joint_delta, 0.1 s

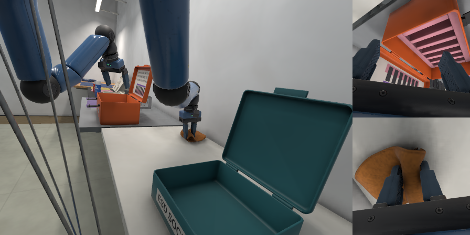R joints -13 27 67 -5 -91 -37, 604 -118 24, 8 -7 -99, -76 64 -11, 30. L joints 2 4 134 -6 -111 7, 483 248 221, 45 10 -88, -21 98 1, 94. Torso joints 679. Base. Camera -133 -395 286, 87 43 -23, 46 -88 13

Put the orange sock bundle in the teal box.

R508510481504506493494 L499501498499500500500 B500500500
